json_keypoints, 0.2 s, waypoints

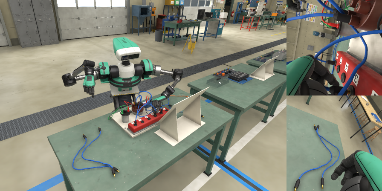R 465 -325 285, 1 1 -100, 99 -14 1, 16, tips 15 25 124, 16 68 125, 6 44 74, -10 40 66, -21 39 60. L 537 138 114, 60 -27 -75, 10 96 -26, 1, tips 10 -37 125, 16 -60 127, 6 -45 63, -10 -43 57, -22 -42 51. Base. Camera 1649 -332 917, -83 27 -48, 29 96 4
{"right": {"points": [462.9, -326.3, 404.6, 447.0, -322.6, 284.4, 482.2, -327.5, 284.8], "thumb": [14.9, 25.3, 124.2], "index": [15.5, 68.0, 125.4], "middle": [6.1, 43.8, 74.4], "ring": [-10.3, 40.3, 66.0], "little": [-21.4, 38.9, 59.6]}, "left": {"points": [465.4, 170.3, 204.3, 538.5, 148.1, 111.2, 536.5, 128.1, 116.7], "thumb": [10.0, -36.8, 124.5], "index": [16.1, -60.3, 127.4], "middle": [6.3, -45.0, 63.2], "ring": [-9.7, -42.7, 56.5], "little": [-21.8, -41.7, 51.1]}, "base": [0.0, 0.0, 0.000]}

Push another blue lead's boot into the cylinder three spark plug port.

{"right": {"points": [464.6, -325.1, 404.4, 448.7, -321.4, 284.2, 483.4, -326.3, 284.6], "thumb": [14.8, 25.7, 124.0], "index": [15.4, 68.2, 125.4], "middle": [6.1, 43.7, 74.4], "ring": [-10.4, 40.2, 66.0], "little": [-21.1, 38.9, 59.7]}, "left": {"points": [466.6, 170.5, 196.6, 540.3, 149.1, 103.9, 538.9, 129.9, 109.3], "thumb": [19.0, -75.8, 104.5], "index": [24.2, -17.4, 103.4], "middle": [6.2, -45.0, 63.7], "ring": [-9.9, -43.2, 56.0], "little": [-21.6, -41.8, 51.5]}, "base": [-0.1, 0.0, 0.000]}
